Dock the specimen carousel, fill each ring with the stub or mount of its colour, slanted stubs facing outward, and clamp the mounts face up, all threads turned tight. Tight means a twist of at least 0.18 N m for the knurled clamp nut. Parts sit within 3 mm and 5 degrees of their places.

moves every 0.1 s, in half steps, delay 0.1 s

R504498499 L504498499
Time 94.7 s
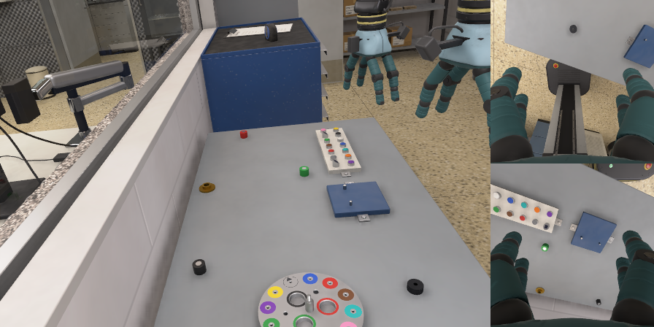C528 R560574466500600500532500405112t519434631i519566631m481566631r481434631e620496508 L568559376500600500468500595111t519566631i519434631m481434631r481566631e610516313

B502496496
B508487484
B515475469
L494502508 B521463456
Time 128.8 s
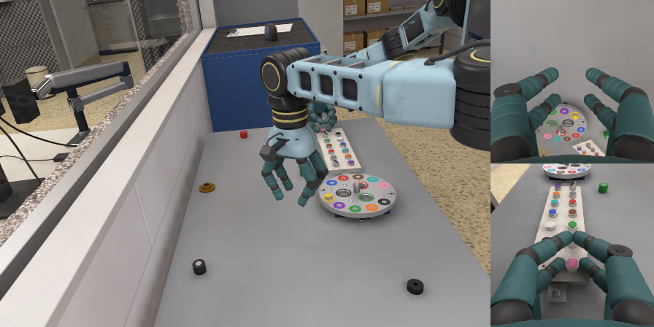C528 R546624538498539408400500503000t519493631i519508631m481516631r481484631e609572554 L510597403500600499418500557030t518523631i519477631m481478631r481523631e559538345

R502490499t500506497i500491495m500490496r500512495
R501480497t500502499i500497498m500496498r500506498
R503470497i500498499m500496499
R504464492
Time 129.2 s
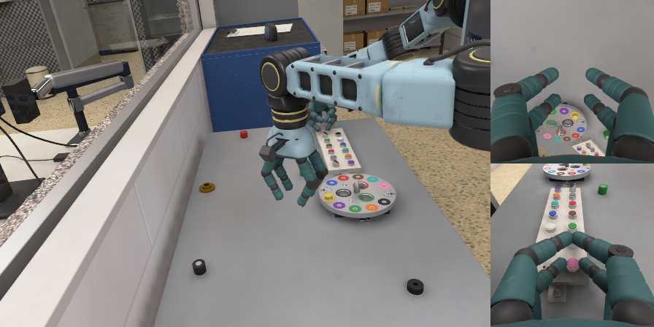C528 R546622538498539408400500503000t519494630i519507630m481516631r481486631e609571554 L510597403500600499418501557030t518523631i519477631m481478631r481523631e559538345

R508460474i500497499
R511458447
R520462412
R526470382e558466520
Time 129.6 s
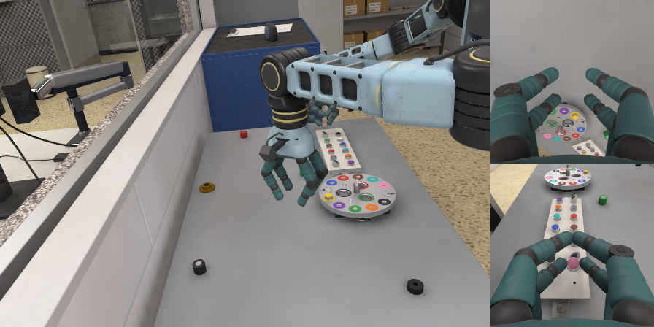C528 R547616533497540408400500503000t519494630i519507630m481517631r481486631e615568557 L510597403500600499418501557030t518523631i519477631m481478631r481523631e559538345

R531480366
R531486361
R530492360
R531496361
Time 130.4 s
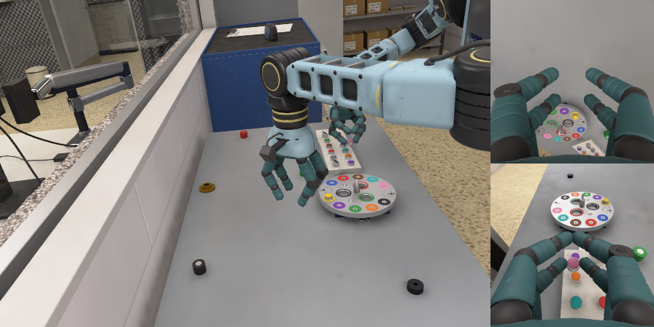C528 R557612487498539408400500502000t519494630i519507630m481517631r481486631e627564559 L510597403500600499418501557030t518523631i519477631m481478631r481523631e559538345

R529506360
R527508363
R527510367
R525514374
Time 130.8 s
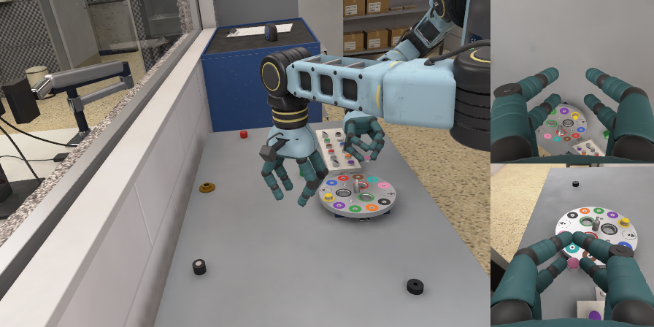C528 R562614464498539408400500503000t519494630i519507630m481517631r481486631e626571555 L510597403500600499418500557030t518523631i519477631m481478631r481523631e559538345

R521516399
R516516426
R510512458
hold
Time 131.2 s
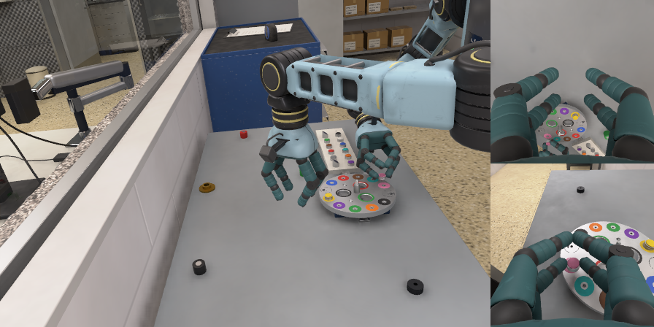C528 R565617447498539408400500503000t519494630i519507630m481517631r481486631e623580548 L510597403500600499418500557030t518523631i519477631m481478631r481523631e559538345

hold
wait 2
R502502499
R502506499
R502512499
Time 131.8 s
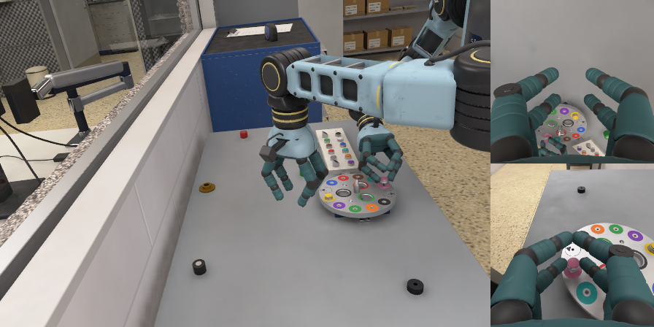C528 R565617446497539408400500503000t519494630i519507630m481517631r481486631e623582547 L510597403500600499418500557030t518523631i519477631m481478631r481523631e559538345

R504516499
R503514501
R503508501
hold
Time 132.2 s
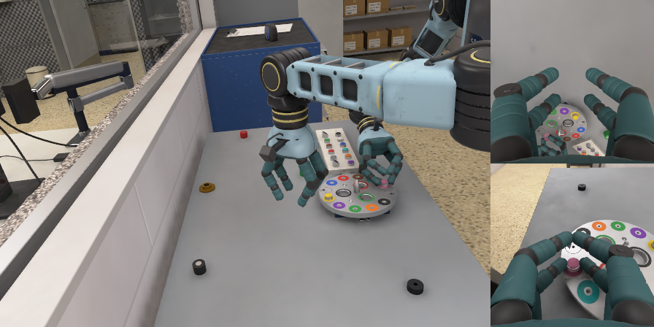C528 R565620446497539408400500503000t519494630i519507630m481517631r481486631e623583546 L510597403500600499418500557030t518523631i519477631m481478631r481523631e559538345

hold
hold
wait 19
Rt500500499i500498499r500504499
Rt500495500i500503500m500498499r500501500
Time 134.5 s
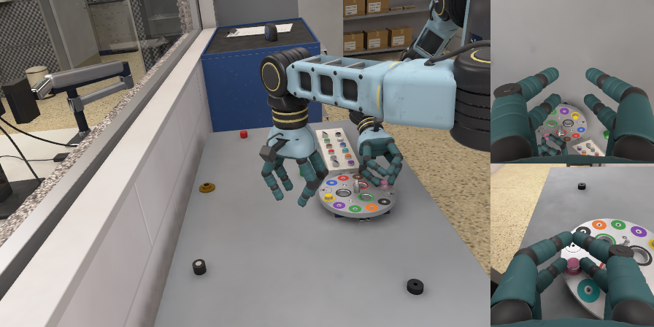C528 R565620446497539408400500503000t519494630i519507630m481517631r481486631e623583546 L510597403500600499418500557030t518523631i519477631m481478631r481523631e559538345

Rt500490501i500509501m500501500r500497501
Rt500489501i500511501m500502500r500496500
Rr500495500
Rm500502500r500497500
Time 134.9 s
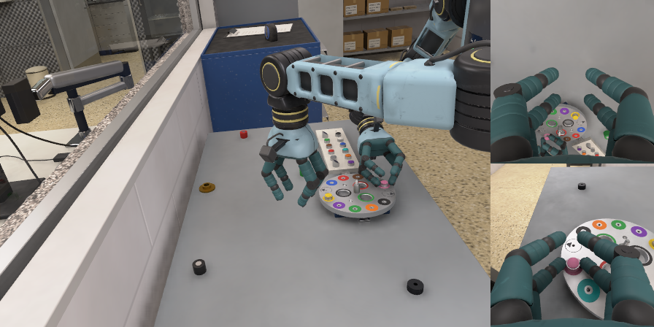C528 R565620446497539408400500503015t519484631i519515631m481517631r481483631e623583546 L510597403500600499418500557030t518523631i519477631m481478631r481523631e559538345

hold
hold
R500494500
R499482498
R496474512500504500500
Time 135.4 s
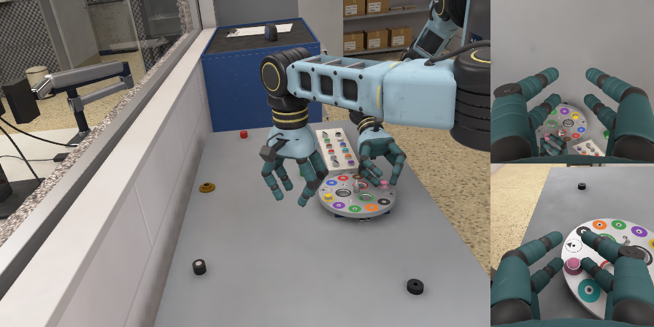C528 R565620446497539408400500503020t519482631i519518631m481519631r481481631e623583546 L510597403500600499418500557030t518523631i519477631m481478631r481523631e559538345

R490470538500508500500
R487476571499516498500
R480486598500524500500
R477496614500530500500
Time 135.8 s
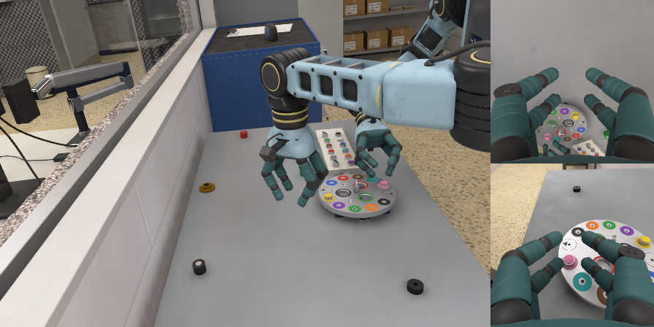C528 R563616452493539408400500507020t519482631i519518631m481519631r481481631e624578551 L510597403500600499418500557030t518523631i519477631m481478631r481523631e559538345

R476504623500534500500
R474512624500536500500
R474518624500536500500
R478522612500530500500
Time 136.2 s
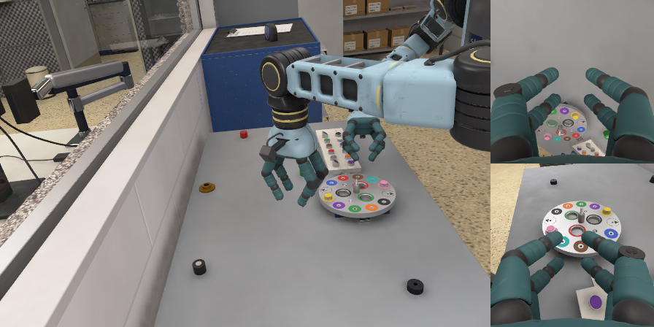C528 R559616472477539411403500526020t519482631i519518631m481519631r481481631e633566557 L510597403500600499418500557030t518523631i519477631m481478631r481523631e559539345

R484528591501524502500e536498489
R488532562501516502500
R493534534
R498528513
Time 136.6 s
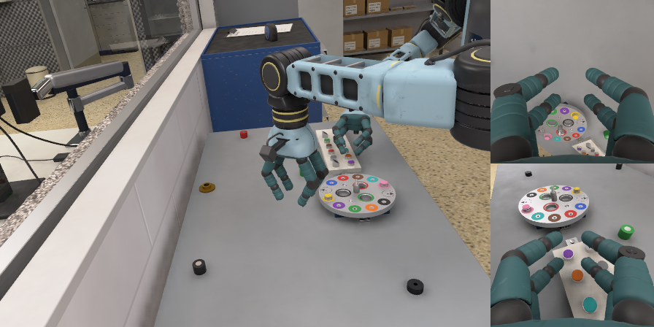C528 R555620489463539416408500540020t519482631i519518631m481519631r481481631e641565556 L510597403500600499418500557030t518523631i519477631m481478631r481523631e559538345

hold
hold
hold
Rt500505500i500494500m500495500r500505500
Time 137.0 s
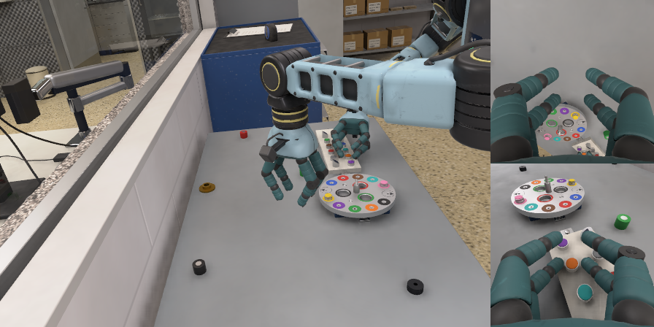C528 R554624491462539416409500541020t519482631i519518631m481519631r481481631e641567555 L510597403500600499418500557030t518523631i519477631m481478631r481523631e559538345

hold
Rt500505500r500505500
Rt500505500i500494500m500495500r500506500
Rt500505500i500494500m500499500r500501500
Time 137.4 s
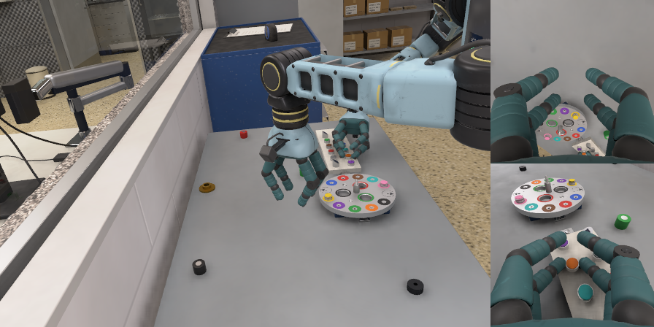C528 R555624491462539416409500541010t519487631i519513631m481516631r481484632e641567555 L510597403500600499418500557030t518523631i519477631m481478631r481523631e559538345

Rt500505500
Rt500505500i500494500
Rt500505500
Rt500501499i500497498m500495498r500506498
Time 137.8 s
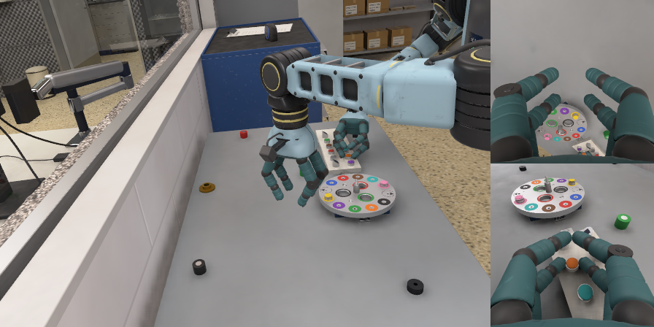C528 R555624491462539416409500541000t519492631i519507631m481516632r481484632e641567555 L510597403500600499418500557030t518523631i519477631m481478631r481523631e559538345

Rt500504497i500492495m500490496r500511496
R502498499t500501498i500496497m500493497r500508497
R502490499m500494498r500507498
R502480499500500500500
R501472497
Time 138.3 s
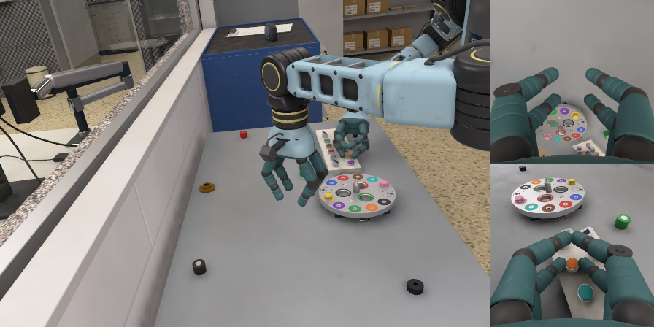C528 R555623491462539416409500541000t519493630i519506630m481515631r481485631e641566555 L510597403500600499418500557030t518523631i519477631m481478631r481523631e559538345

R502464495
R501458480500496500500
R501452461500492500500
R499452432500486500500
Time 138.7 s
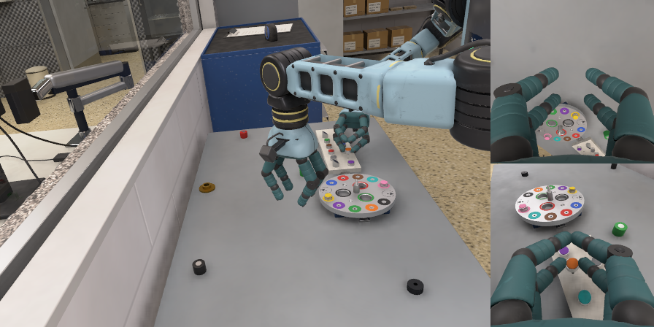C528 R554618490462539416409500541000t519492630i519506630m481515631r481485631e641563556 L510597403500600499418500557030t518523631i519477631m481478631r481523631e559538345

R497456408500482500500e433490520
R495464391500476500500
R495472385500474500500
R494478383500472500500
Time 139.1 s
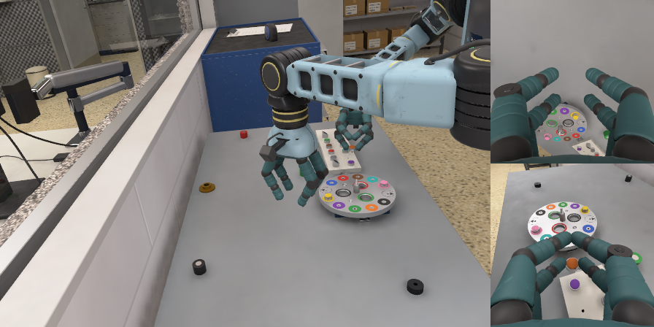C528 R554610476471539413405500532000t519492630i519506630m481515631r481485631e632561560 L510597403500600499418500557030t518523631i519477631m481478631r481523631e559538345

R495484381498470501500
R495490381500468500500
R495496379500468500500
R494504377501470502500
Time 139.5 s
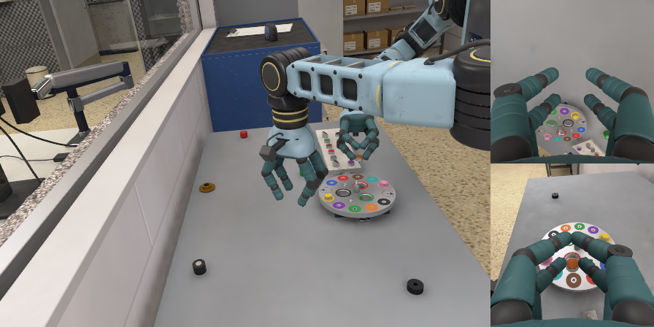C528 R553608456486539409401501515000t519492630i519506630m481515631r481485631e619573554 L510597403500600499418500557030t518523631i519477631m481478631r481523631e559538345

R495512379501472502500
R496526387501474502500
R498538401500478500500
R500544428500484500500
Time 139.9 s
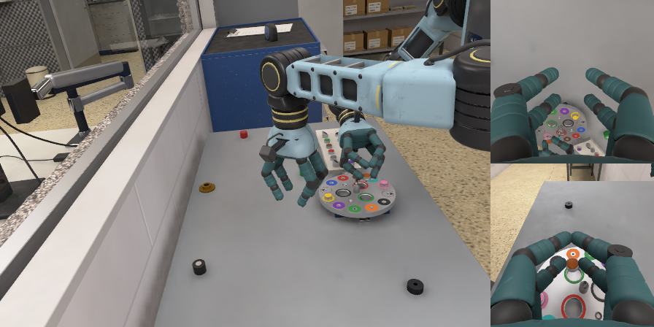C528 R552610435502539408400500498000t519492630i519506630m481515631r481485631e606586540 L510597403500600499418500557030t518523631i519477631m481478631r481523631e559538345

R502542457502490499500
R501530480
R502516493501498502500
hold
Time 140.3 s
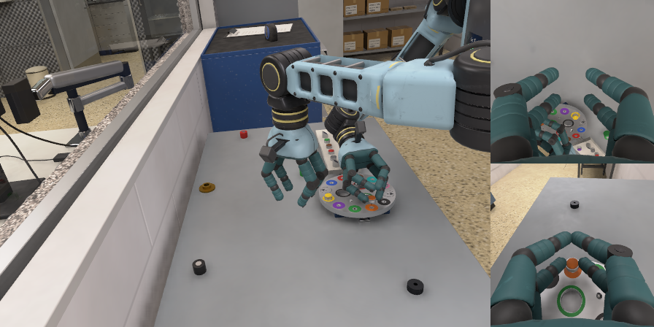C528 R552617426509539408400501490000t519492630i519506630m481515631r481485631e601591531 L510597402500600499418500557030t518523631i519477631m481478631r481523631e559538345

hold
hold
R502500499
R502504499
R502510499
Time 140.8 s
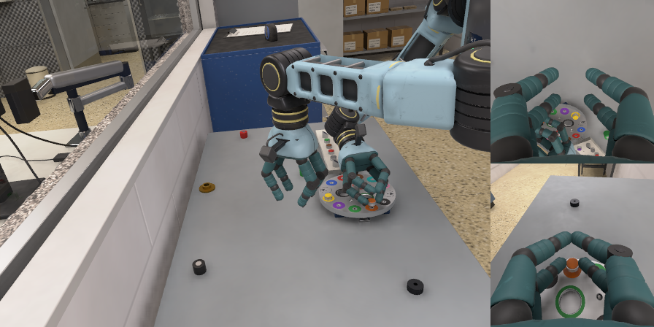C528 R552618425509539408400500490000t519492630i519506630m481515631r481485631e601591530 L510597403500600499418500557030t518523631i519477631m481478631r481523631e559538345

R502514499
R503512501
hold
hold
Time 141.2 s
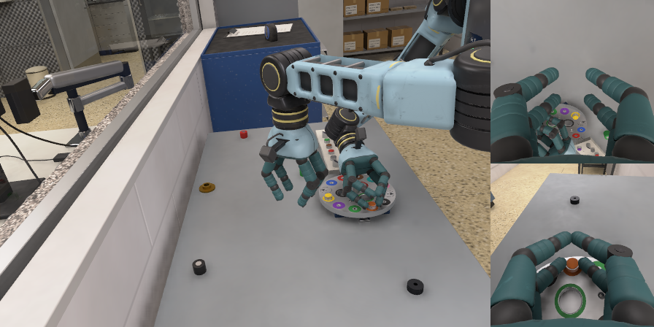C528 R552620425509539408400500490000t519492630i519506630m481515631r481485631e601592530 L510597403500600499418500557030t518523631i519477631m481478631r481523631e559538345

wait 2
Rt500499500i500501500m500496499r500504498
Rt500493501i500508501m500500499r500500499
Rt500490501i500512501m500503500r500497500
Rt500491501i500511501m500503500r500497500
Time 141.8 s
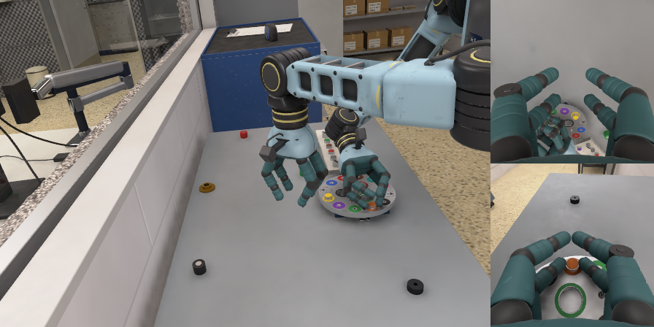C528 R552620425509539408400500490004t519489631i519509631m481516631r481484631e602592530 L510597403500600499418500557030t518523631i519477631m481478631r481523631e559538345

Rm500503500r500497500
hold
Rt500499500m500501500r500499500
R502498499
R502488499
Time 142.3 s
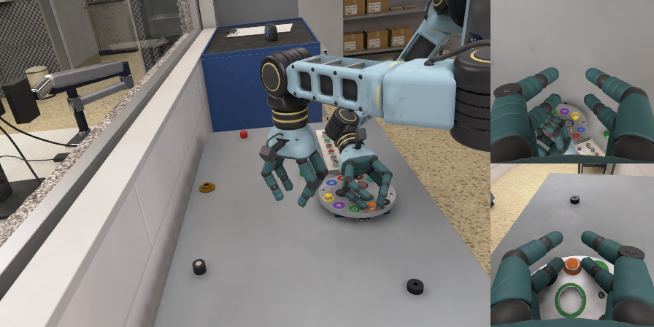C528 R552620425509539408400500490020t519482631i519518631m481519631r481481631e601592530 L510597403500600499418500557030t518523631i519477631m481478631r481523631e559538345

R501474504
R503458520500504500500
R503450544500508500500
R507454578500514500500
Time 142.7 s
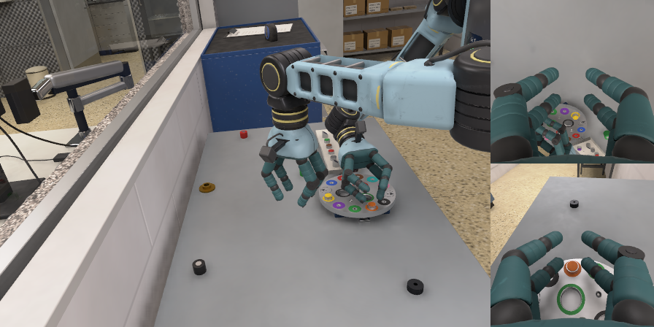C528 R552615427508539408400500492020t519482631i519518631m481519631r481481631e601591531 L510597402500600499418500557030t518523631i519477631m481478631r481523631e559538345

R509464607500520500500
R510478624500524500500
R510488630500526500500
R509496633500528500500
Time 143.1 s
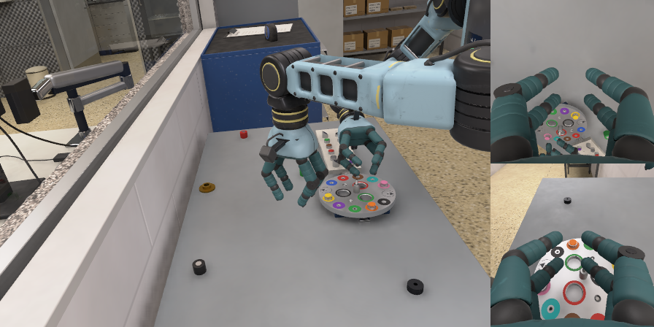C528 R553609445496539408400500504020t519482631i519518631m481519631r481481631e610583545 L510597403500600499418500557030t518523631i519477631m481478631r481523631e559538345

R509502633500530500500
R509506633500532500500
R509510633500534500500
R509512631498534501500
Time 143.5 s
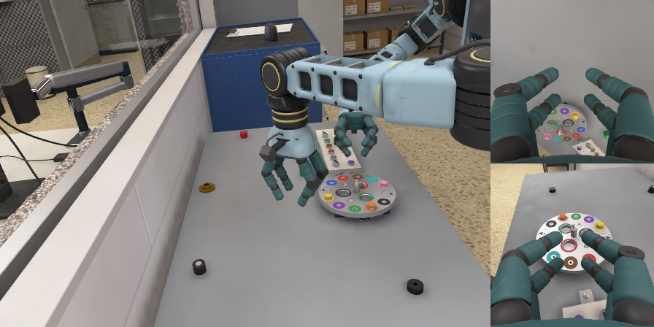C528 R554610469480539410402500522020t519482631i519518631m481519631r481481631e624567558 L510597403500600499418500557030t518523631i519477631m481478631r481523631e559538345

R509514631498534501500
R509516633500534500500e603492478
R511518636502534499500e606518458
R511522636502534499500e600540441
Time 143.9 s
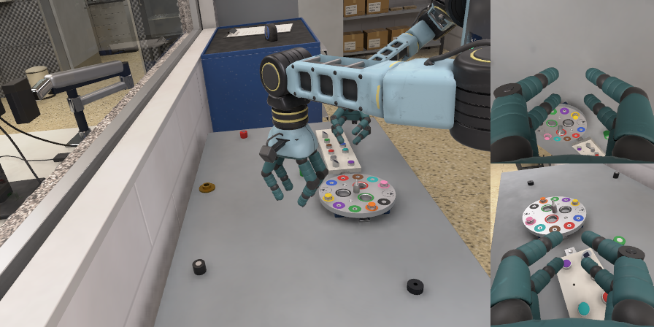C528 R554612491463539416409500541020t519482631i519518631m481519631r481481631e639558559 L510597403500600499418500557030t518523631i519477631m481478631r481523631e559538345

R511524636502532499500e581556430
R510528635500530500500e558554437
R510532628500526500500
R509532609500520500500
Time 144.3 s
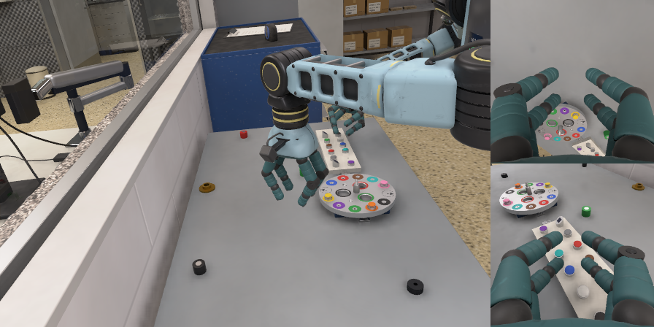C528 R555616515448539424417500556020t519482631i519518631m481519631r481481631e654566549 L510597403500600499418500557030t518523631i519477631m481478631r481523631e559538345

R507532585502514499500
R506534551502510499500
R502532525
R503522508
